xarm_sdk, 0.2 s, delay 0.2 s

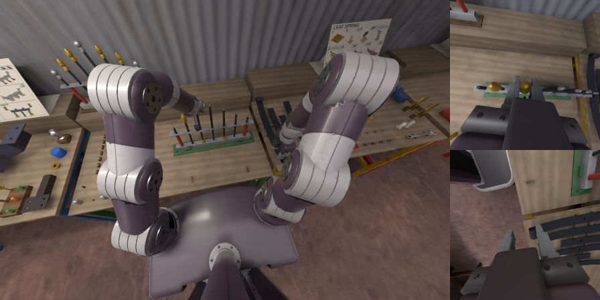R 289 -322 275, -1 0 -100, 100 -2 -1, 46. L 564 23 349, 65 -6 -76, -10 -99 0, 24. Base. Camera 7 -14 906, 47 -9 -88, -19 -98 0
right.set_servo_cartesian([288.8, -322.2, 275.2, -179.5, -0.1, 89.0])
right.set_gripper_position(415)
left.set_servo_cartesian([564.4, 22.8, 348.7, -179.7, -40.8, -5.9])
left.set_gripper_position(213)
base.move(0.0, 0.0, 0.0)

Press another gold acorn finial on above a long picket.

right.set_servo_cartesian([288.7, -322.0, 275.3, -179.5, 0.0, 89.0])
left.set_servo_cartesian([564.1, 22.8, 338.4, -179.7, -40.9, -5.9])
left.set_gripper_position(122)
base.move(-0.2, -0.1, 0.0)
